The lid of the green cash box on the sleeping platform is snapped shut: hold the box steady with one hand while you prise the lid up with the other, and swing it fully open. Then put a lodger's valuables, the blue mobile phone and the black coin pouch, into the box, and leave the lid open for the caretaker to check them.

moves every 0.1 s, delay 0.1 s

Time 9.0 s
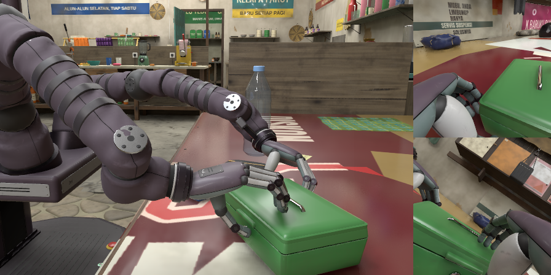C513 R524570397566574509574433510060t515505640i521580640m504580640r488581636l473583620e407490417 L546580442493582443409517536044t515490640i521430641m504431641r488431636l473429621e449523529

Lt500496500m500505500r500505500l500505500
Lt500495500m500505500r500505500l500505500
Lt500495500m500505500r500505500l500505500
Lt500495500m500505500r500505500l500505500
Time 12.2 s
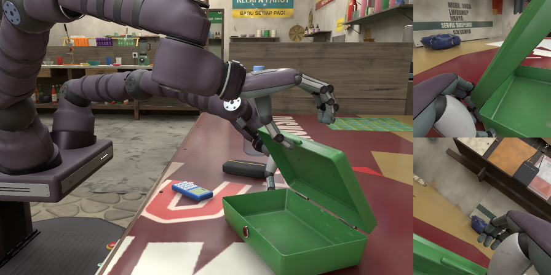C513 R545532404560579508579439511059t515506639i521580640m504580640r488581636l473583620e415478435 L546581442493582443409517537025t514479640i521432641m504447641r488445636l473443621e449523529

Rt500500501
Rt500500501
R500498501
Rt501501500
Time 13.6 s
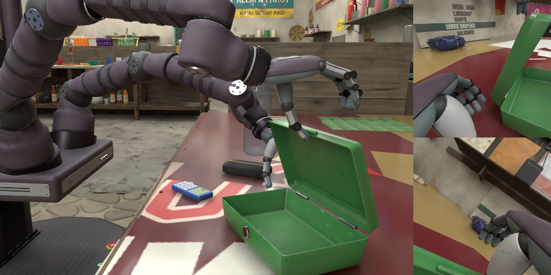C513 R554527407558581508580441511077t516495640i521586640m504587640r488587636l473589620e423481439 L547573456494582444408517535072t515501640i521409641m504420641r488419637l473414622e450506537

R534493515499500501500t499502500 L471473562508493500500i500502499r500490499l500494499
R530495513499500501500 L469477564508493500500i500503500
R525497511 L468479564508493501500m500499500
R518498508t500501500 L468480565508494501500
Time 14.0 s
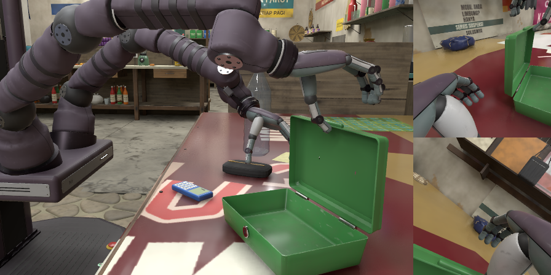C513 R565525412556582508581443512075t515497639i521586640m504587640r488587636l473589620e434488444 L539564474499586450406516529097t515514640i521402640m504402640r488402636l473400621e441484546

R506493504500500501500 L469481565508494501500
R493488500 L469481565508494501500
R478486502499498503500 L469481564509494501500
R466490508499495505500 L469481564509494501500
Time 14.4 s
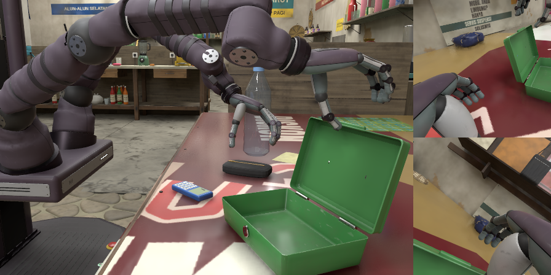C513 R569524413555583508582444512074t515498639i521586640m504587640r488587636l473589620e438493446 L530558494502590456404513524096t515513640i521402641m504402640r488402636l473399621e430469554

R458502520498492508500 L469481564508494502500
R453513529497490510500 L469481565508494502500
R450522536497489511500 L469480565508493502500
R449526539497489511500 L469480564508494501500
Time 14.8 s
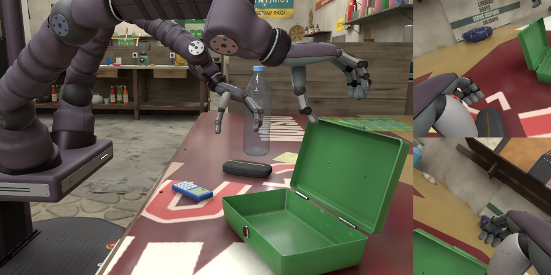C513 R557524417549586510585450518074t515498639i521586640m504587640r488587636l473589620e429481446 L521553514503593464402511518096t515513640i521402641m504402640r488402636l473399621e418459561

R448528540497489511500 L469480564508494501500
R449528541497489511500e472472510 L469481564508494502500
R449528542496489511500 L470481564508494502500
R449529541496489511500 L470481564508494502500e461489508
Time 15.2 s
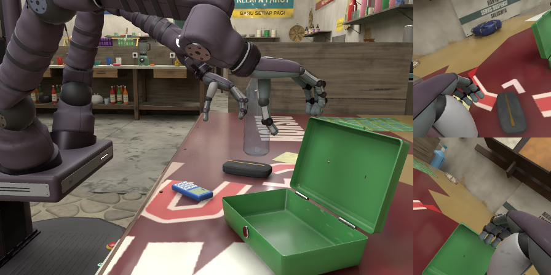C513 R541533430538592512587460530074t515498639i521586640m504587640r488587636l473589620e419471448 L512547535505596472401509512096t515513640i521402641m504402640r488402636l473399621e405453566

R448529542495488511500 L470480564508494502500e462491507
R448529541495488511500 L470480564508494502500e462493506
R448528541495488511500 L470480564508493502500e464494506
R449529541495489510500 L470480564508493502500
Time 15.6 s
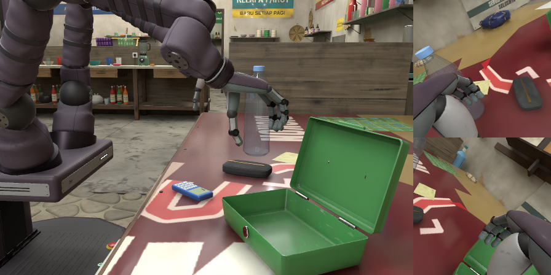C513 R525542442526596511586472542074t515498639i521586640m504587640r488587636l473589620e411464451 L503542555505598480400506506096t515513640i521402641m504402640r488402636l473399621e393449570

R449529542494489510500 L470480564508494503500
R449529542494489510500 L470479564508494503500
R450529542494489510500 L470479565508494503500
R451530540494489510500 L470479564508494503500
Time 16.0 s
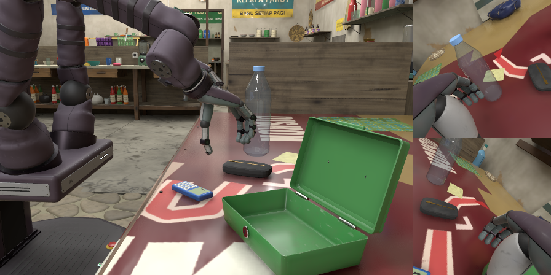C513 R507553457513599508582485555074t515498639i521586640m504587640r488587636l473589620e402459454 L493536577503599489400503499096t515513640i521402641m504402640r488402636l473399621e380448572

R456531536494490509500 L471480560508494503500
R463532530494491508500 L474481555507495502500
R475532520495493506500 L478484547506496502500
R486530511497495504500 L482486538505497501500
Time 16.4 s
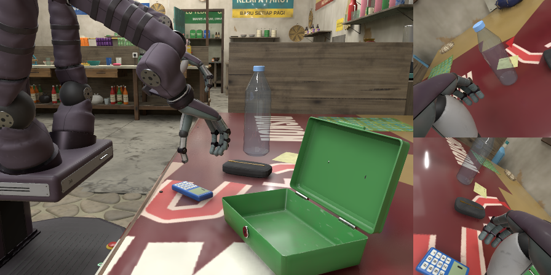C513 R493563467503600502577497564074t515498639i521586640m504587640r488587636l473589620e400457456 L484530596501600496400501493096t515513640i521402641m504402640r488402636l473399621e375448572

R494521505498497502500 L488491525
L493495514502499501500
hold
hold
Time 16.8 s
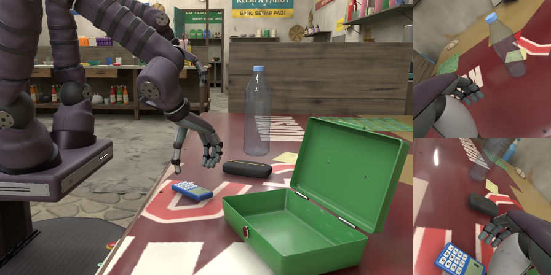C513 R491570469500600500575500566074t515498639i521586640m504587640r488587636l473589620e403458457 L481528604501600499400501491096t515513640i521402641m504402640r488402636l473399621e373448571

hold
L499499500
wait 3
R500499499 L500499499
hold
hold
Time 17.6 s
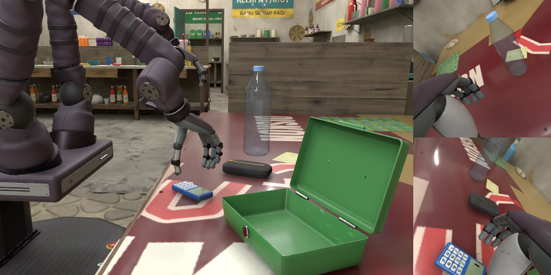C513 R491570469500600500575500566074t515498639i521586640m504587640r488587636l473589620e403458457 L481528604500600500400500491096t515513640i521402641m504402640r488402636l473399621e373448571

hold
hold
R499509501
R499520501
R499530501
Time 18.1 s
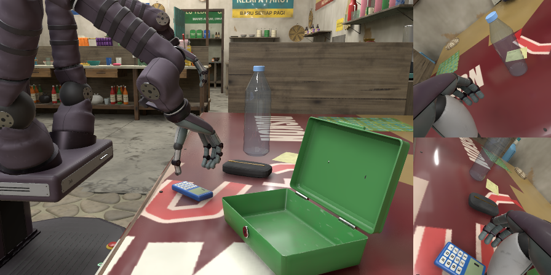C513 R491570469500600500575500566074t515498639i521586640m504587640r488587636l473589620e403458456 L481527604500600500400500491096t515513640i521402641m504402640r488402636l473399621e373448571

R500534501
R500531501
R500525501
R499516501
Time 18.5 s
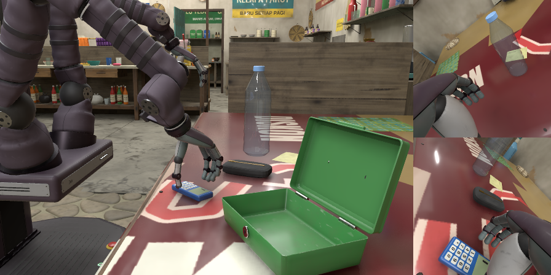C513 R491580469500600500575500566074t515498639i521586640m504587640r488587636l473589620e409462455 L481527604500600500400500491096t515513640i521402641m504402640r488402636l473399621e373448571

R499508501
hold
hold
hold
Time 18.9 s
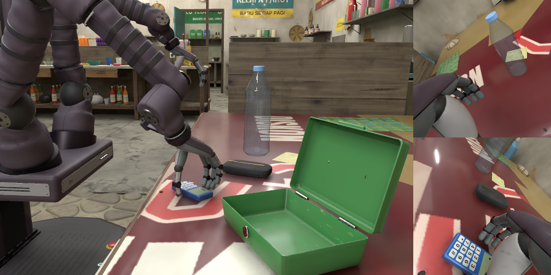C513 R491584469500600500575500566074t515498639i521586640m504587640r488587636l473589620e412463454 L481527604500600500400500491096t515513640i521402641m504402640r488402636l473399621e373448571

Rt500506500i500494500m500494500r500494500l500493500
Rt500512500i500488500m500488500r500488500l500487500
Rt500511500i500488500m500488500r500488500l500487500
Rt500509500i500488500m500488500r500488500l500489500
Rt500493500i500495500m500495500r500495500l500495500
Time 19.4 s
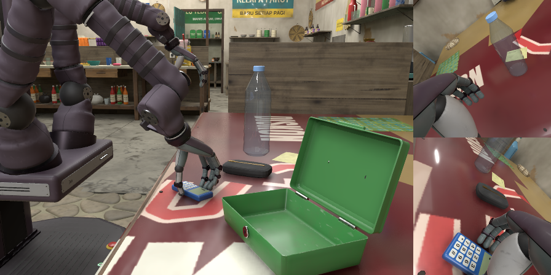C513 R491584469500600500575500566053t515508640i521576641m504576640r488576636l473577620e412463454 L481527604500600500400500491096t515513640i521402641m504402640r488402636l473399621e373448571

Rt500494500i500501500m499500500r500495500l500496500
Rt500501500i500500499m500501500r500499500
Rt500509500i500496499m500498499r500499500l500499500
Rt500511499i500494499r500498499
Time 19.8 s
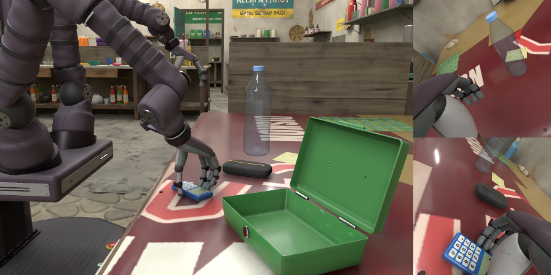C513 R491584469500600500575500566052t515505640i521572640m504572641r487569636l473571620e412463454 L481527604500600500400500491096t515513640i521402641m504402640r488402636l473399621e373448571

Ri500495499m500497499l500498500
Rt500510499i500493499m500495499l500495500
Ri500492499
Rm500495500
